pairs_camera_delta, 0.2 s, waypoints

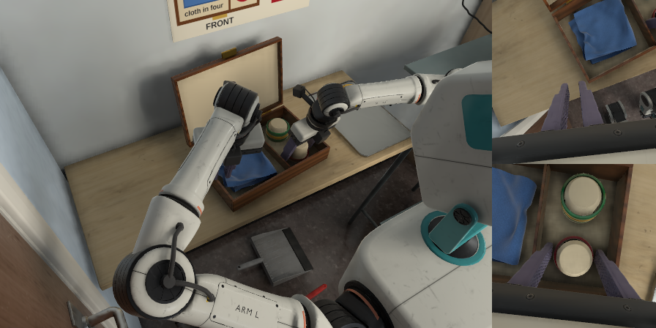R 148 -42 1087, -20 41 89, 82 -43 38, 77. L -56 19 838, -16 45 88, 96 -12 24, 19. Base. Camera 1652, 2 -64 -77

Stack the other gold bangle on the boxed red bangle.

R: position x=+0 y=-12 z=-14 rotation rx=+0.0 ry=+0.0 rz=+0.0 | L: position x=+0 y=+0 z=+0 | base forward=+0 left=+0 turn_left=+0.0
